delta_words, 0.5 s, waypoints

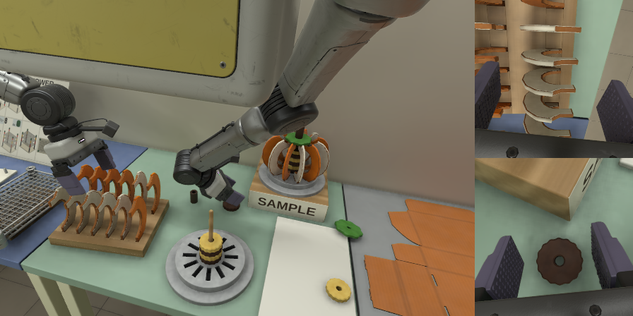R 18 521 666, 72 64 26, 35 -1 -94, 67. L -308 381 520, 33 94 -9, -26 0 -97, 94. Base. Camera 577, 3 52 86, 100 -6 0

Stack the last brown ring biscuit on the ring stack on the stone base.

R down 32 near 1 tipaway 1 L right 0 B500500500
